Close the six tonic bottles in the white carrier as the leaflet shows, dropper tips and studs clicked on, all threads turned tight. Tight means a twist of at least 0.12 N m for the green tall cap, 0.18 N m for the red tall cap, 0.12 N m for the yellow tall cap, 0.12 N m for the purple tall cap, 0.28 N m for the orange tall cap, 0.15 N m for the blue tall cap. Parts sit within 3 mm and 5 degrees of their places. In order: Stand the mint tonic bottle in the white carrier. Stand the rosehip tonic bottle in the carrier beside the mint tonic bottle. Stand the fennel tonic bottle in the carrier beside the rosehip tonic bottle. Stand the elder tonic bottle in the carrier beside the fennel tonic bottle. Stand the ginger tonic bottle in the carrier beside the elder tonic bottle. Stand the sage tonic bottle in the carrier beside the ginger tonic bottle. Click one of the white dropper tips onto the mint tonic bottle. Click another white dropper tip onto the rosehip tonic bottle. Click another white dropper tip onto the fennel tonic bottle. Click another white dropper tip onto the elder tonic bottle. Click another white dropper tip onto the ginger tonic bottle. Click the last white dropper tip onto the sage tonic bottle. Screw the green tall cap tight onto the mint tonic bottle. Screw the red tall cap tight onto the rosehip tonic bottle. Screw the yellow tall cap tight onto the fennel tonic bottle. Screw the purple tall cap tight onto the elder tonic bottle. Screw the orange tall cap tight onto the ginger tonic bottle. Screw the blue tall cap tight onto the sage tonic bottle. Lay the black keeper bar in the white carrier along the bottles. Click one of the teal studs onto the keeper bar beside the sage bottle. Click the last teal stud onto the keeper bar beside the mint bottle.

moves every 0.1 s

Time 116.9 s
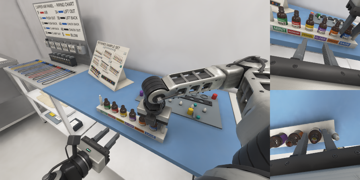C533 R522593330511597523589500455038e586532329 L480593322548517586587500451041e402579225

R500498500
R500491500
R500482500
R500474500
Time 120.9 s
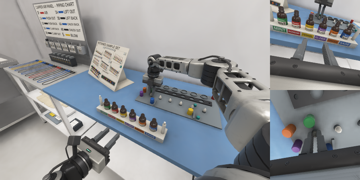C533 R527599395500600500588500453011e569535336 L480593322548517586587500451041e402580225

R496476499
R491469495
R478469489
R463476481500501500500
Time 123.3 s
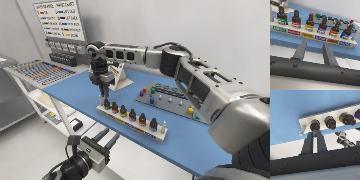C533 R465579362500600500586500449011e533526339 L480593322548517586587500451041e402580225

R500508500
R500509500
R500511500
R500512500
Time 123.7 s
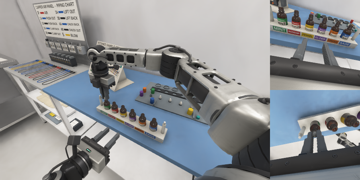C533 R465582363500600500586500449011e533528339 L480593323548517586587500451041e402580225

R500514500
R501517500
R501518500
R500516500
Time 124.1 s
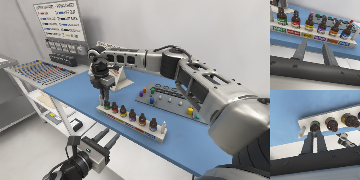C533 R465583363499600501586501449011e533528339 L480593323548517586587500451041e402580226

R500511500
R500505500
R500500500
R500497500
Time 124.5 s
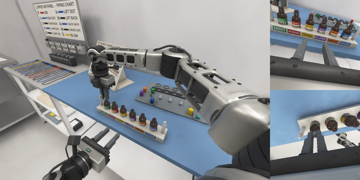C533 R465582362500600500586500449011e533528339 L480593322548517586587500451041e402580225

R500496500
hold
hold
R500499500
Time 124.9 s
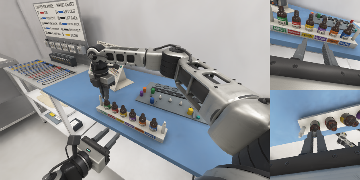C533 R465581362500600500586500449011e533527339 L480593322548517586587500451041e402579225

hold
hold
R500502500
R500504500
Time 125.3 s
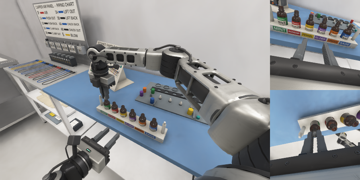C533 R465582362500600500586500449011e533527339 L480593322548517586587500451041e402580225

hold
R500501500
hold
hold
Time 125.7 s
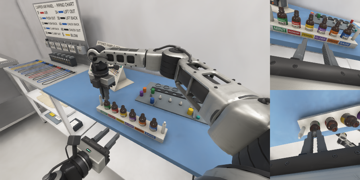C533 R465582362500600500586500449011e533528339 L480593322548517586587500451041e402580225

R500500500500500500513
hold
hold
hold
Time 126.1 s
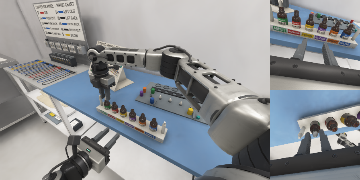C533 R465582362500600500586500449024e533528339 L480593322548517586587500451041e402580225

R500496500
R500490500
R506484502
R517481506
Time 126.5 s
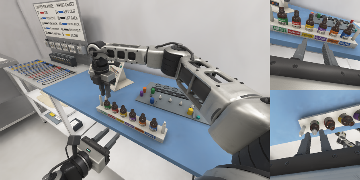C533 R467577363500600500586500449024e534526339 L480593322548517586587500451041e402580225

R531485510500499500500
R544494514
R551503517
R552508518499499500500
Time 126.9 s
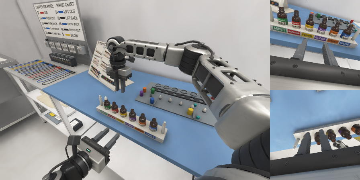C533 R486575369500600500587500450024e549525340 L480593322548517586587500451041e402580225

R551510517e541502495
R551511517
R551511517500499500500
R552511517
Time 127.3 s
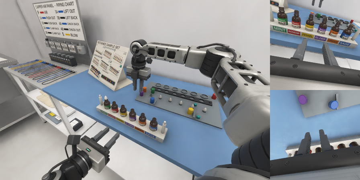C533 R509580377499600500588500452024e567527337 L480592322548517586587500451041e402579225

R552512517
R551512517
R549512517500499499500
R546511516
